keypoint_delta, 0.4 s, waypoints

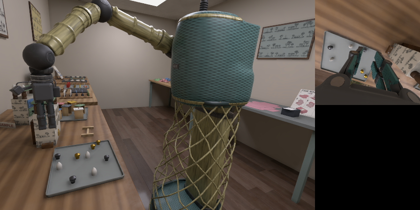R -393 234 568, 0 100 1, -53 -1 84, 34. Base. Camera 394, 2 25 97, 100 -6 0

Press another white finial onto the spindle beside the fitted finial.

R565593447507499504491500491 B500500500
